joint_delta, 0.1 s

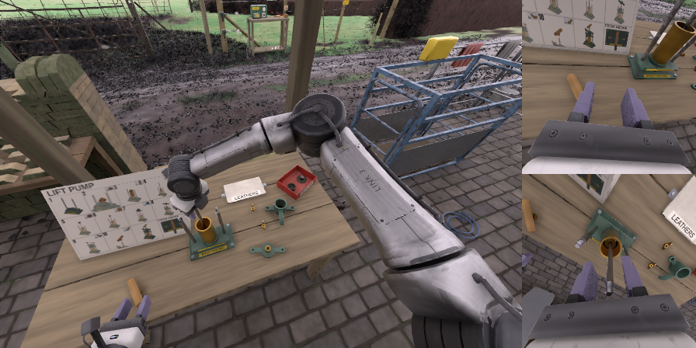R joints 105 24 -118 90 98 -62 -139, 590 -101 1022, 14 5 -99, 37 -93 0, 40. L joints 59 53 -101 112 -30 -31 -80, 513 164 883, 76 -53 -37, -57 -82 0, 43. Torso joints 372. Base. Camera 219 -53 1521, 50 -45 -74, -66 -75 0

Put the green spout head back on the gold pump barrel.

R500500500500500500500530 B500500500
